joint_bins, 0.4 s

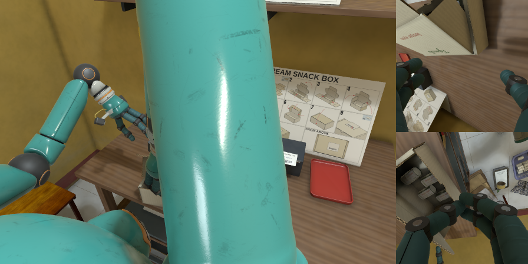R joints 163 24 -147 126 9 11 47, 351 -17 204, 17 21 -96, -90 44 -6, 0, tips 0 -4 144, 12 5 146, -12 4 146. L joints 61 26 -1 75 65 -111 -77, 554 145 181, 0 -57 -82, 31 78 -54, 104, tips 0 61 145, 12 -60 147, -12 -60 146. Torso joints 479. Base. Camera -38 -223 676, 77 22 -59, 25 -97 -4

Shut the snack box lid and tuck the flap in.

100 135 160 54 64 245 133 0 128 128 128 128 128 128 128 128 128 162 118 82 68 159 158 124 210 128 128 128 128 128 128 128 128 128 128 128 128 128
